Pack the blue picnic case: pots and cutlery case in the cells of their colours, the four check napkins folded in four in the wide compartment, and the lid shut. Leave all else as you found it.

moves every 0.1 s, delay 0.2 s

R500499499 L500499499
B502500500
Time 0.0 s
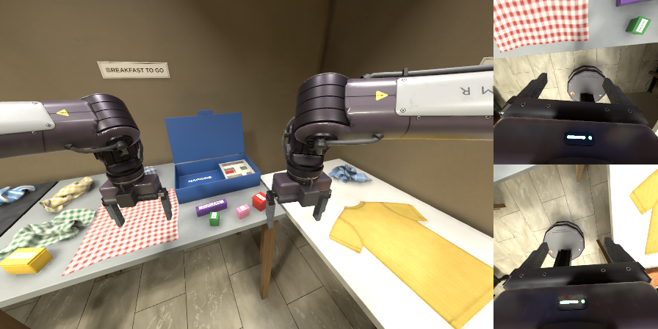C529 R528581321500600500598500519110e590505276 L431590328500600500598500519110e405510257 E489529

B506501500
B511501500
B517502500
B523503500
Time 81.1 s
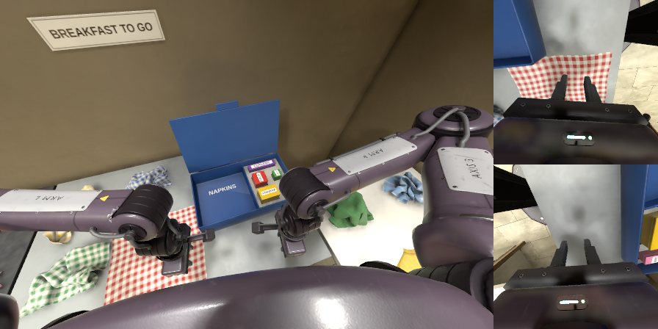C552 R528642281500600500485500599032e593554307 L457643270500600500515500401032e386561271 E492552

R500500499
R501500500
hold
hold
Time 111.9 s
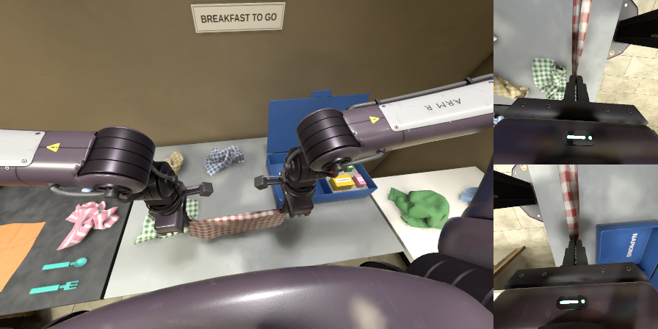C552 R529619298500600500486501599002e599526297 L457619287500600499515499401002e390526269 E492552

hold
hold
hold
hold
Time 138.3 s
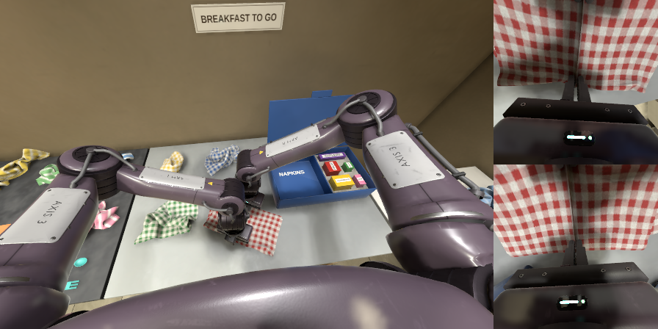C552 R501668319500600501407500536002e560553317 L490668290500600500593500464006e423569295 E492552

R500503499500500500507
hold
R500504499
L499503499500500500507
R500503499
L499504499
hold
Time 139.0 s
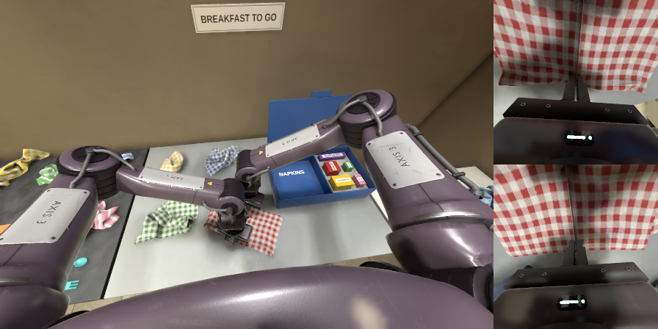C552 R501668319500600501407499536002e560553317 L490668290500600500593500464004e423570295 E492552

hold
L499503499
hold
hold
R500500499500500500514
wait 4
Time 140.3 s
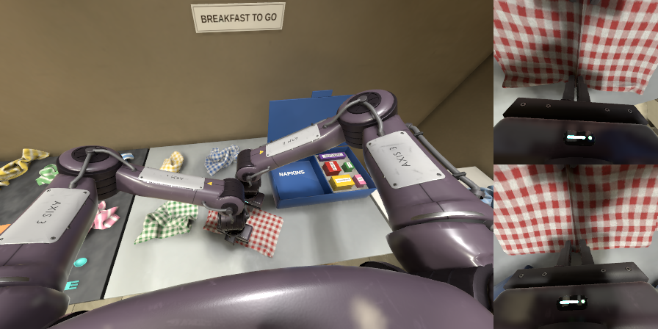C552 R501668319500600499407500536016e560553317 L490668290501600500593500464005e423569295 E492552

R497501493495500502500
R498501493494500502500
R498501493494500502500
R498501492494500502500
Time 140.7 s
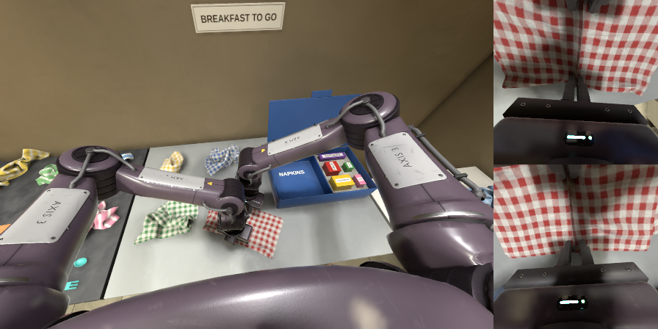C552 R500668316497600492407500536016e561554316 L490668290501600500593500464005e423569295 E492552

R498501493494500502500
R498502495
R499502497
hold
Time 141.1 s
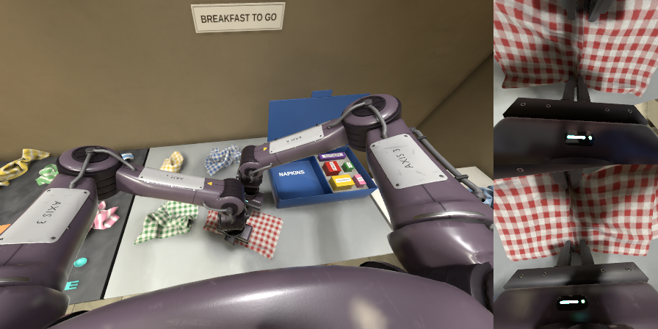C552 R499667314494598484407500536016e563555316 L490668290500600500593500464005e423569295 E492552

hold
hold
R500502498499500500492
R500502498499500500492
R500502498500500500492
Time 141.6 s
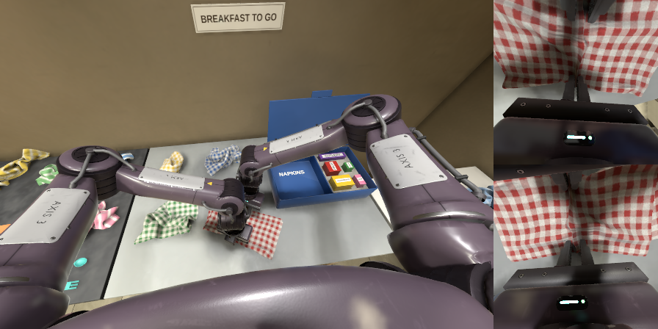C552 R499667314494598483407500536016e563555316 L490668290500600500593500464005e423569295 E492552

hold
hold
R500502498500500500495
hold
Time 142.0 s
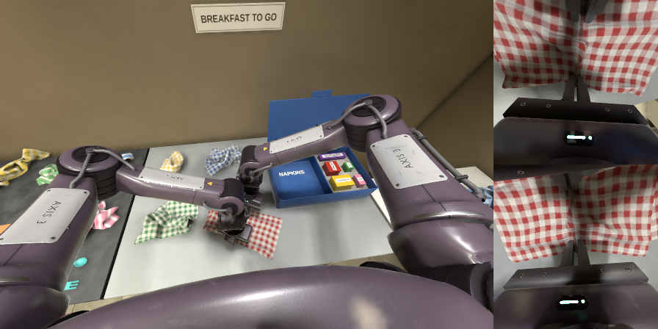C552 R499667314494598483407500536007e563555316 L490668290501600500593500464005e423569295 E492552

hold
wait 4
R501500502502500499500 L499501499503500499500
R502498505505500498500 L499499499507500498500
R503498507507500497500 L499499499509500497500
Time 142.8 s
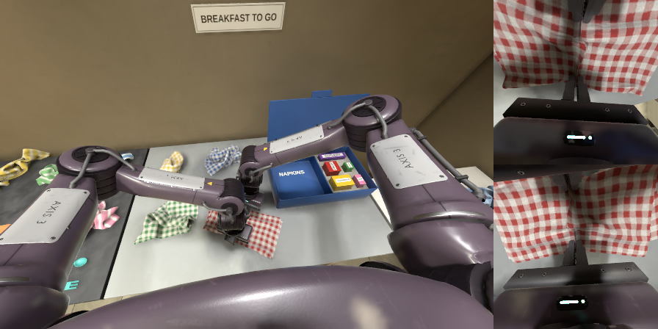C552 R499667314494598483407500536002e563555316 L490668290501600500593500464005e423569295 E492552

R503498507508500497500 L499499498509500497500
R503499508508500497500 L500499498508500497500
R503499507507500497500 L500500499507500497500
R502499504504500498500 L500500499505500498500
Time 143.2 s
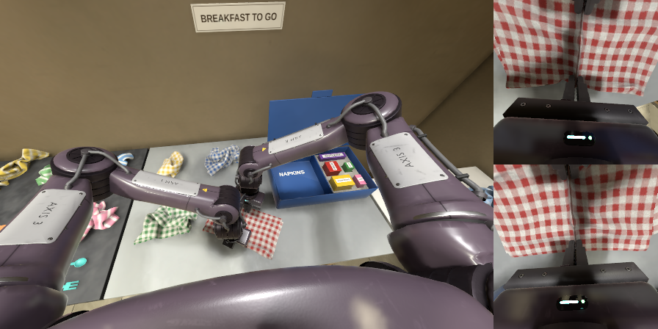C553 R500667317497600493407500536002e562553316 L490668290504599512593500464004e420570293 E492552

R501500502502500499500
hold
hold
R501500500500500500520
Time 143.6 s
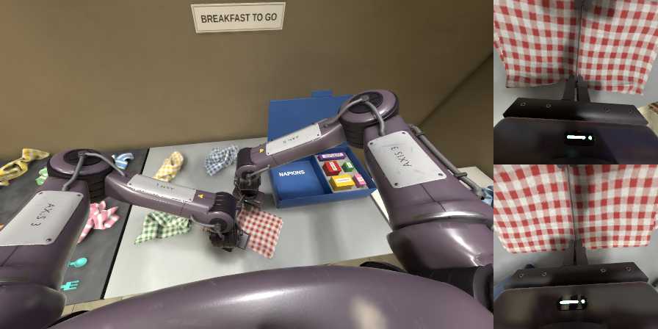C552 R501667319500600499407500536002e560553316 L490667290507598520593500464004e419570293 E492552

hold
hold
hold
hold
R500499499
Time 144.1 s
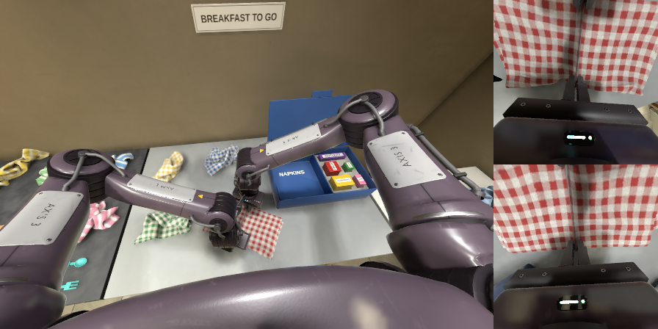C553 R501667319500600499407501536014e560553316 L490667290507598520593500464004e419570293 E492552

hold
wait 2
R499500495
R497500491501500500500
R496500489
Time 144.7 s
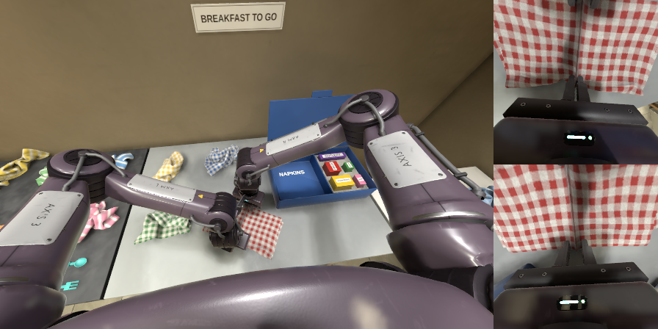C553 R501667319500600499407500536022e560553316 L490667290507598519593500464004e419570293 E492552

R497499489
R497499490
R497500491
R498501494
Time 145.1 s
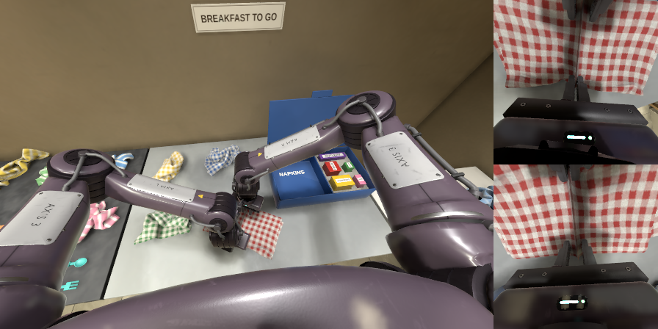C553 R500667315500600500407500536022e560553316 L490667290507598519593500464004e419570293 E492552

hold
R500500499
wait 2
R500501499
R500502499
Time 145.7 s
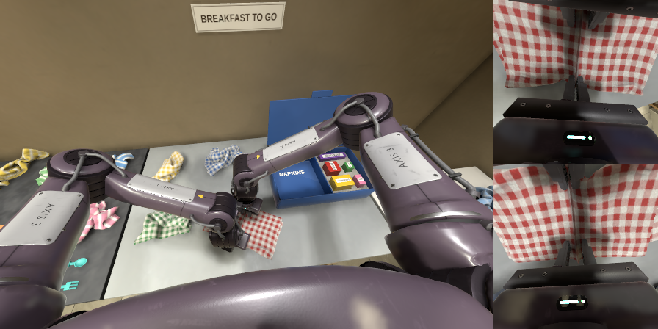C553 R499667313500600500407500536022e559554316 L490667290507598519593500464004e419570293 E492552

R500503499
R500503499
hold
hold
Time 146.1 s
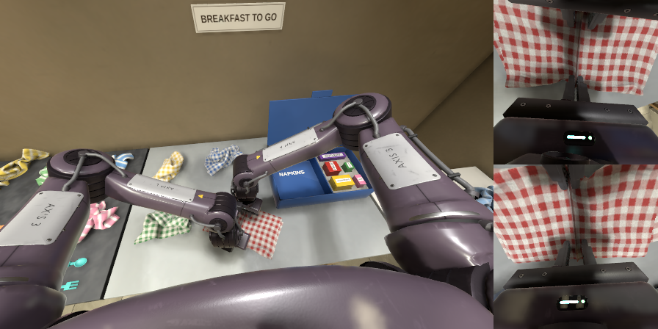C552 R499668313500600500407500536022e558554317 L490667290507598519593500464004e419570293 E492552

hold
hold
R500502499500500500497
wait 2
R501502499500500500497
hold
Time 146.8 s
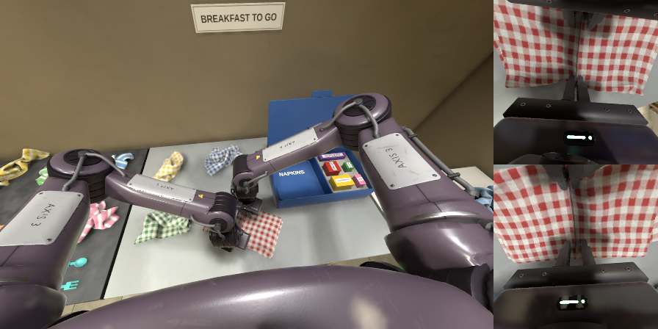C552 R499668313500600500407500536019e558554317 L490667290507598519593500464004e419570293 E492552

R501502499500500500497
hold
R501502499500500500497
hold
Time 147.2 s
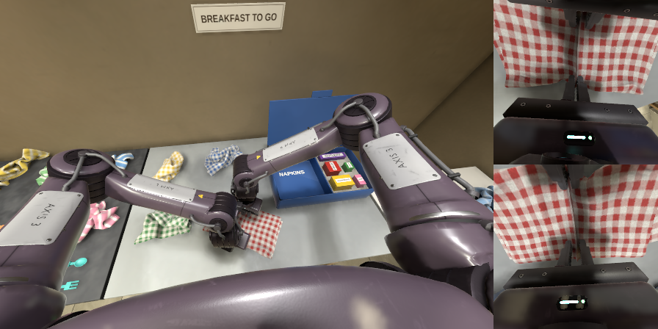C552 R499668313500600500407500536015e559554317 L490667290507598519593500464004e419570293 E492552

R501503499500500500497
hold
R500502499500500500497
hold
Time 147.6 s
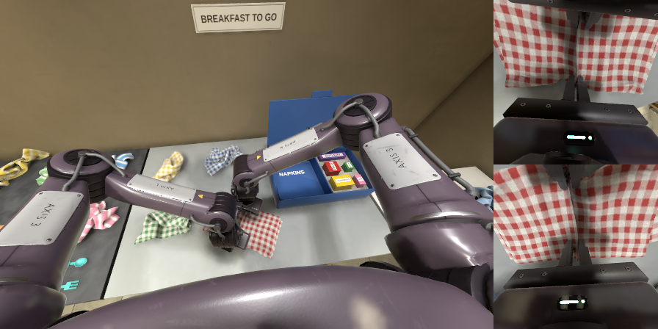C552 R499668313500600500407500536011e559554317 L490667290507598519593500464004e419570293 E492552

R500503499500500500497
hold
hold
hold
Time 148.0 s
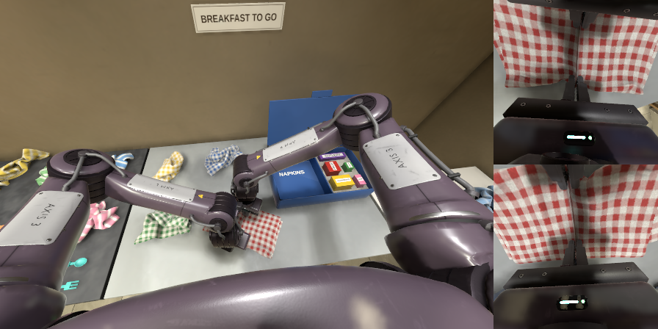C552 R499668313500600500407500536002e559554317 L490667290507598519593500464004e419570293 E492552

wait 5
R501496499 L500495499500500500490
R501490499499500500500 L500490499
R500486499498500501500 L500487499
R500485499 L500487498
R500484499499501500500 L500486499
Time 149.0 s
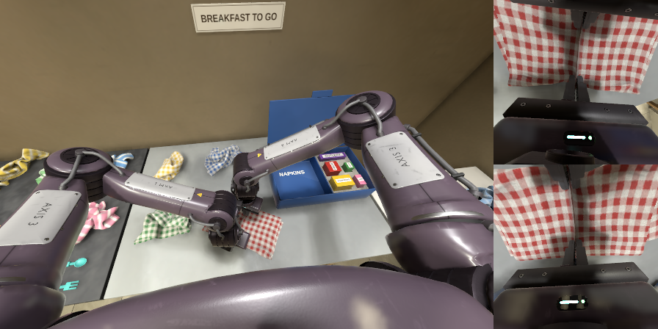C553 R499665313500600499407500536002e560553316 L490665290507598519593500464002e419569293 E492552

R500483498498501500500 L500484499500501500500e499488502
R500480499498501501500 L500481499499501500500
R501476499497501501500 L500477500498502501500
R501473500497502501500 L500474499498502501500
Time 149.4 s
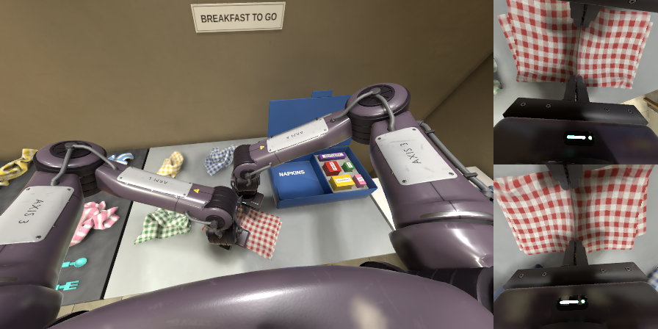C553 R499658313499600496407500537002e562549316 L490658290508598519593500464002e418565294 E492552

R501473499497502501500 L500472499498502501500e499475503
R501472499497502501500 L499472500498502501500e501466503
R501472500498503501500 L499473500498503501500e501464500
R501474501498504501500 L498474502498504501500e499467498
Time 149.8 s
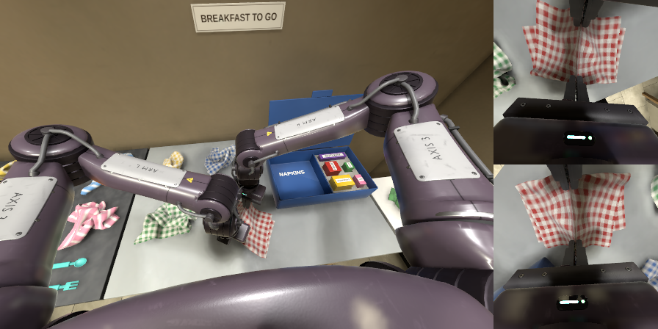C553 R500646313497600492408500539002e567544315 L490646290507598516592500461002e418557295 E492552

R501475502498505501500 L497475504499505501500e494473495
R502475503498506501500e507486495 L497475505499506500500
R501476503499506501500e506488496 L497476505499506500500
R501476504499506500500e506491497 L497477507500506500500
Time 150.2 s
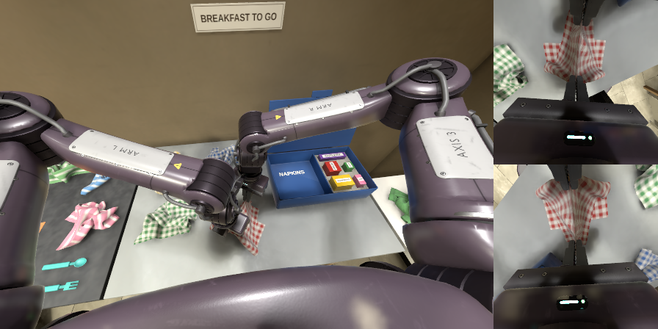C553 R500634314495599489411500545002e571538313 L489634291507599513589500455002e417542294 E492552

R501479504499506500500e505493497 L496479508500507501500e492482492
R501482506499509500500e505494497 L495481511500509501500e492479491
R502485507499513500500e505496497 L495485514500512500500e490484491
R502487508500514500500 L494487516500514500500e488490491
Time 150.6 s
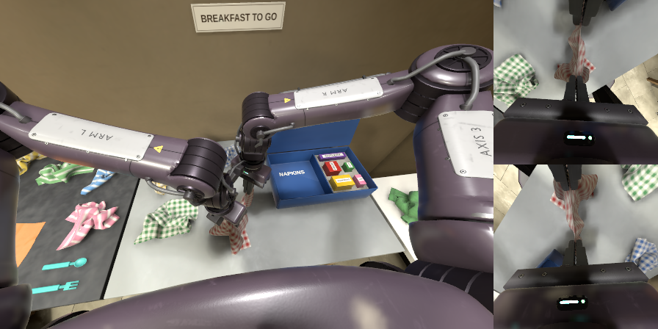C553 R501625316493599488416500554002e575533312 L487625295507599512584500446002e413534291 E492552

R501488508500514500500 L493488517500514500500e489494492
R501488508500514500500 L493489517500514500500e490495493
R502489508500514500500e502493497 L493489516500514500500
R502489508501514500500e501487495 L493489516500514500500
